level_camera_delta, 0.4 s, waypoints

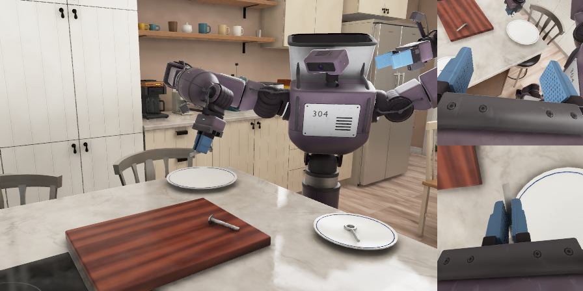R -55 253 1070, -34 90 -28, -61 2 79, 9. L 494 -14 1055, -95 31 1, 1 2 100, 94. Camera 405, 0 22 97, 100 0 0

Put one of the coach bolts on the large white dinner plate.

R507532581502517499491 L500500500
